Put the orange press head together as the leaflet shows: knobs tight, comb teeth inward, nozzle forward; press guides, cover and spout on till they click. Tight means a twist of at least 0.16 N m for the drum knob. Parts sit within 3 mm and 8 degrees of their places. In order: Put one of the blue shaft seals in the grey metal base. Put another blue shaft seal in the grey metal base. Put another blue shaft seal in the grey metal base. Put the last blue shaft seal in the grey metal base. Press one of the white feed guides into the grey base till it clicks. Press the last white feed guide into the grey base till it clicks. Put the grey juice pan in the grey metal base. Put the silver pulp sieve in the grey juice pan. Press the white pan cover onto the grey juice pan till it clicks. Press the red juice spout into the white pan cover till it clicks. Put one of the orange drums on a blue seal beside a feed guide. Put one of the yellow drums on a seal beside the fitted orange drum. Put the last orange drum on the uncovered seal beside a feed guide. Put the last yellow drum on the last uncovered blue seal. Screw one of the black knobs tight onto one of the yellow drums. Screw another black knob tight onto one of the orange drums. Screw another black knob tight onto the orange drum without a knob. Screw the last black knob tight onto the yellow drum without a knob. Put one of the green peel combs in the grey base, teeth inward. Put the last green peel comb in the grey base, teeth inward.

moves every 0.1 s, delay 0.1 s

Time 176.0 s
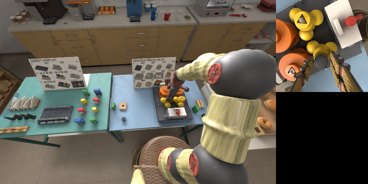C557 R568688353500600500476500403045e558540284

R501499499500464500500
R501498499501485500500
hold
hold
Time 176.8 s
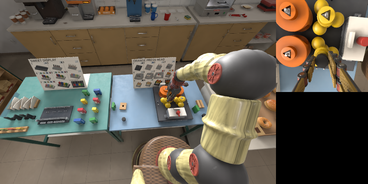C557 R568688354500600501520501402033e558540283

R501499497499524500500
R501499497499549500500
R501499497499559501500
R501499497499560501500
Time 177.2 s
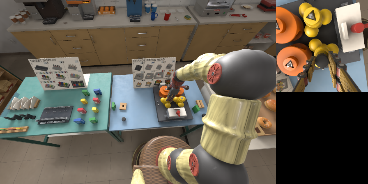C557 R568688354500600501475501403033e558540283

R501499496499560501500
R501499496499560501500
R501499496499560501500
R500499496499560501500
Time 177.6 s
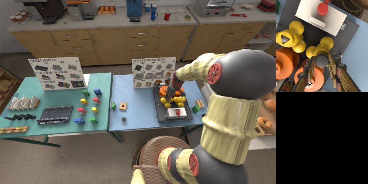C557 R568688353501600501410501456033e558540283

R500499496500560502500
R500499496500560502500
R500498496500560502500
R500498496500561502500
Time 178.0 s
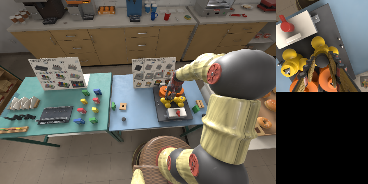C557 R568688354502600501409501541033e557540283

R500498496500561503500
R499498496500560503500
R499498496501560502500
R499498496501560501500
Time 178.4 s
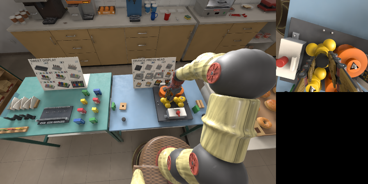C557 R568688353501600499473501596033e557540283

R499498497501560501500
R499498497501560501500
R499498497501560501500
R499498497501560500500
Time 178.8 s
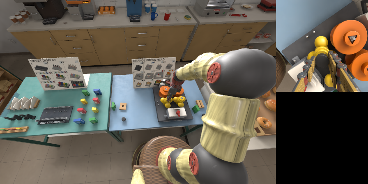C557 R568688353500600499556501583033e558540284

R499498497500561500500
R499498498500557500515
R500498498500536500511
R500498498500514500500
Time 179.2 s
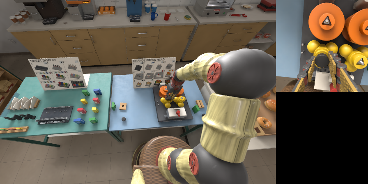C557 R568688353500600500599500516033e558540284

hold
R500498498
hold
R501499500500496500500
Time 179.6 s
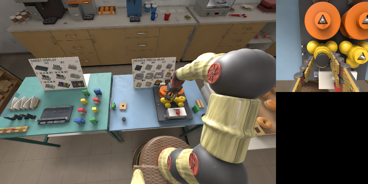C557 R568688353500600500599500510045e558540284

R501499499500476500500
R500498499500454500500
R500498499500443500500
R501498499500441500500
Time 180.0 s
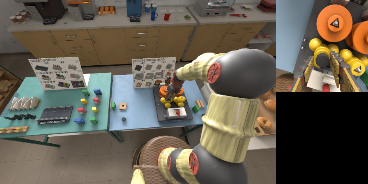C557 R568688353500600499585500553045e558540284

R501499499500441500500
R501499499501441500500
R500499499501441500500
R500498498500442499500
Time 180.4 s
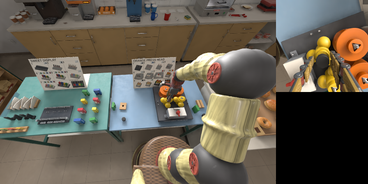C557 R568688353500600500514500599045e558540284

R501498499500442499500
R501498499500441500500
R501499499500441500500
R501499499500441500500
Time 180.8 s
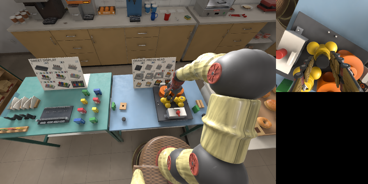C557 R568688353500600500434500575045e558540284

R501499499500441499500
R501498499500441499500
R500498499500441500500
R500498499500441500500
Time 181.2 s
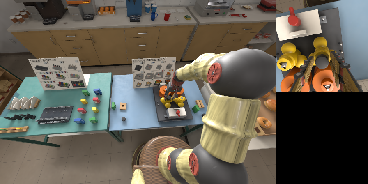C557 R568688353500600500400500497045e558540284

R501499499500441499500
R501499499500441499500
R500499499500442500500
R500498499500442500500
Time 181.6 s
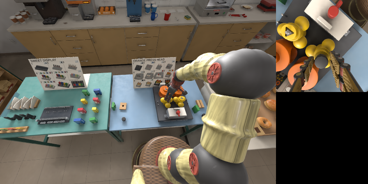C557 R568688353500600500438500422045e558540284

R501498499500441500500
R501498499501445500480
R501499499501464500500
R500499498500485500500
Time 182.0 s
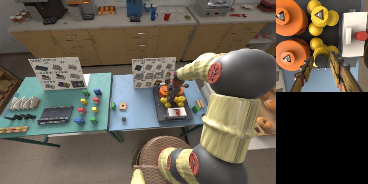C557 R568688353500600500513500401045e558540284

hold
hold
hold
hold
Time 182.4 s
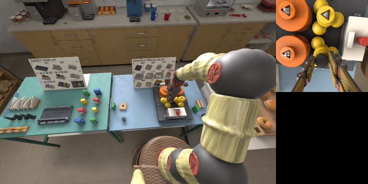C557 R568688354500600500520500402035e558540284

R501498497500500500500
hold
hold
R501498497500524500500
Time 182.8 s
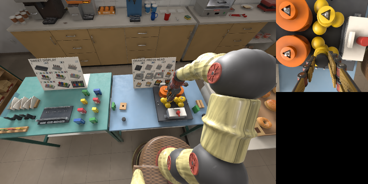C557 R568688353500600500520500402033e558540283

R501498497500549500500
R501498497500559500500
R501498497500560501500
R501498496500560501500
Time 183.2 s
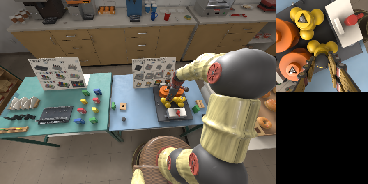C557 R568688353500600500455500411033e558540283

R501498496500560501500
R501498496499560501500
R501498496499560501500
R500498495499560501500
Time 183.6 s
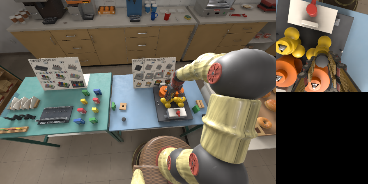C557 R568688353500600501403501477033e558540283

R500498495500561501500
R500498495500561501500
R500498495500560502500
R499498496500560502500
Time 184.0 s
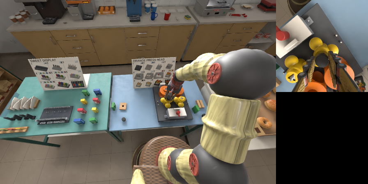C557 R568688353502600501420501560033e557540283

R499498496500560502500
R499498496500560502500
R499498496501560502500
R499498496501560502500
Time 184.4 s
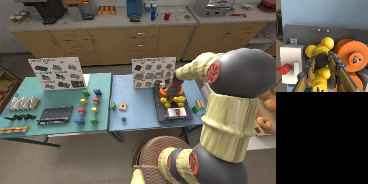C557 R568688353501600499494501600034e557540284

R499498497501560501500
R499498497501560501500
R499498497501560500500e500503500
R499498498501561500500
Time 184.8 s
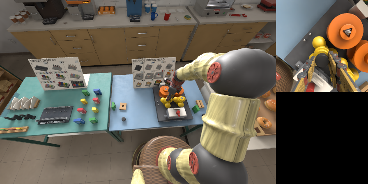C557 R568688353500600499573501569034e558540284

R499498498500557500514
R499498498500536500511
hold
hold
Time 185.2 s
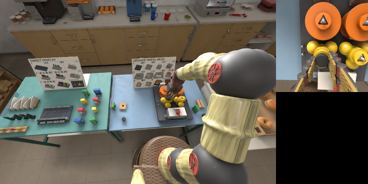C557 R568687353500600500599500511034e558540283

R500498498500501500500
hold
R501499500500496500500
R501499500500476500500
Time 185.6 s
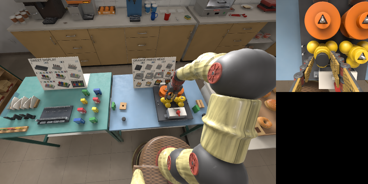C557 R568687353500600499599500511045e558540284

R500498499500454500500
R500498499500443500500
R501498499501441500500
R501499499501441500500
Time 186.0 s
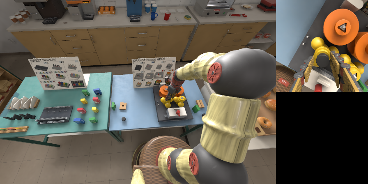C557 R568687353500600499572500570045e558540284

R501499498500441499500
R500498498500441499500
R500498499500442500500
R501498499500442500500
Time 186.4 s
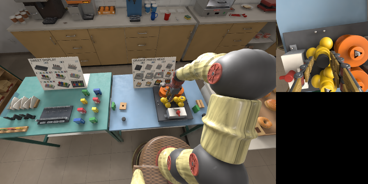C557 R568687353500600500493500600045e558540283

R501499499500441500500
R501499499500441499500
R501499499500441499500
R500498499500441500500
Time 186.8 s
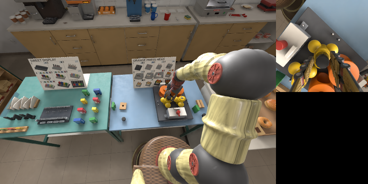C557 R568687353500600500419500559045e558540283

R500498499500441500500
R501499499500441499500
R501499499500441499500
R501499499500442500500
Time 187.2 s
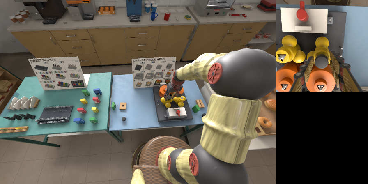C557 R568687353500600500403500476045e558540283

R501498499500442500500
R501498499500441500500
R500498499500441499500
R500499499501441499500
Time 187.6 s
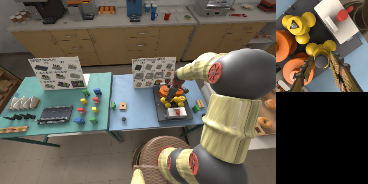C557 R568687353500600500456500410045e558540283

R500499499500445500480
R501499499500464500500
R501498499500485500500
hold
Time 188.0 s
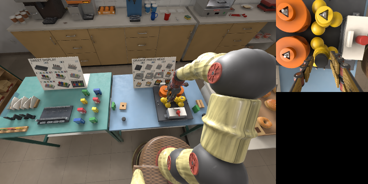C557 R568687353500600500519500402045e558540284

hold
hold
hold
R501499497
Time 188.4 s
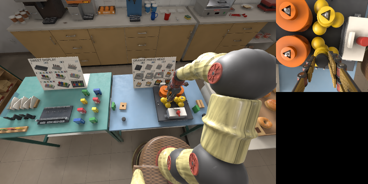C557 R568687353500600500520500402034e558540283

hold
hold
R501499497500524500500
R501499497500548501500
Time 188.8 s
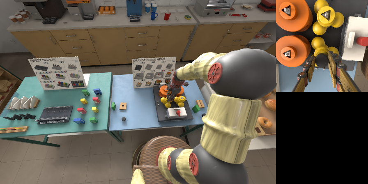C557 R568687354500600500516500401033e558540283

R501499497500559501500
R501499497500560501500
R501499496500560501500
R501499496500560501500
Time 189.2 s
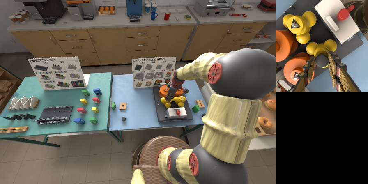C557 R568687354500600501437500422033e558540283

R501499496500560501500
R500499496499560501500
R500499496499561501500
R500499496499561501500
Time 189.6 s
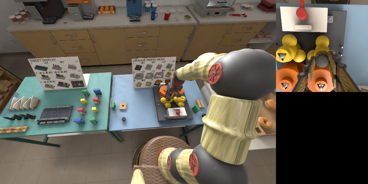C557 R568687354501600501400501498033e558540282

R500499496499560502500
R500499496500560502500
R500499496500560502500
R499499496500560502500
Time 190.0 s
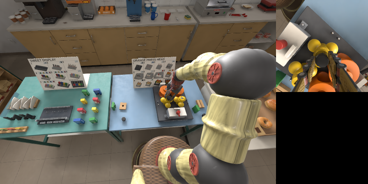C557 R569687353502600500435501576033e557540283

R499499496501560502500
R499499496501560502500
R499499497501560501500
R499498497501560501500
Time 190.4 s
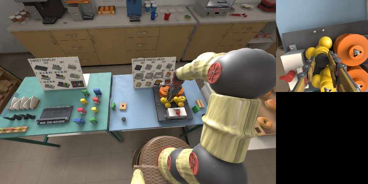C557 R568687353501600499516501599034e557540283

R499498497501560501500
R499498497501560501500
R499498497500560500500
R499498498500557500500
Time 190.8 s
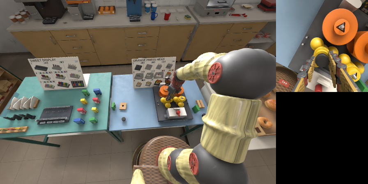C557 R568687353500600500586500551034e558540283

R500498497500537500500
R500499497500516501500
hold
hold
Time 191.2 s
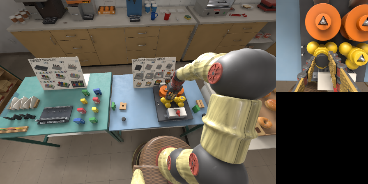C557 R568687354500600501599500512034e558540283

R500498498499502501514
R500498498499502501511
hold
hold
hold
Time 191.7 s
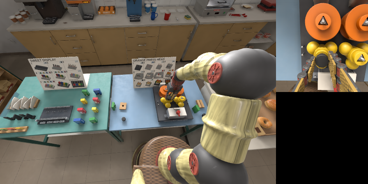C557 R568687354500600500599500512034e558540283

R501499499
R501499500500501500500
hold
hold
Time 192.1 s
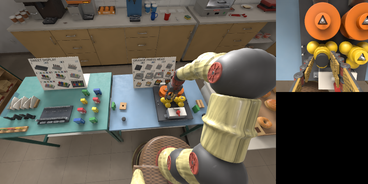C557 R568687354500600500599500511045e558540284

hold
R499486498500499500510
R495476497500494500500
R482474492500480500500
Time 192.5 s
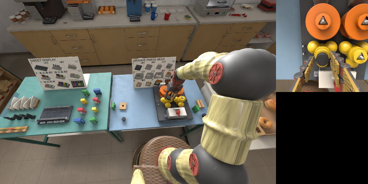C557 R568684353500600500599500512045e558539282

R468481487500465500500
R460490485500456500500
R458498485500453500500
R458508484499452500500
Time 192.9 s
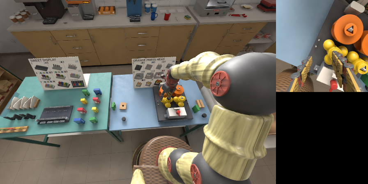C557 R554678349501600500580499560055e553535274

R458514484499452501500
R458518483499453501500
R458518483500453501500
R458519483500452501500
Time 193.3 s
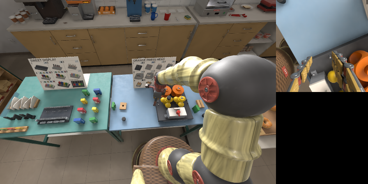C557 R536684343501600500523500597055e547536274

R458518483500452501500
R458518484499453501500
R458518484499453501500
R457519484500453501500
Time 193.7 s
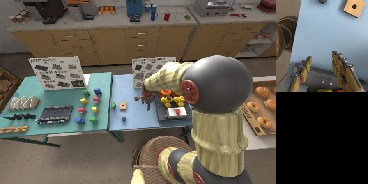C557 R518692337502600499455501589055e540538277

R457519483500453502500
R458518483499452502500
R458518484500452501500
R458518484500453501500
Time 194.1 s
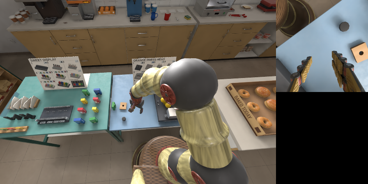C557 R500700330501600500408501539055e530542280

R458518483500453501500
R458518484500453501500
R460517484500454501500
R467514487499463501500
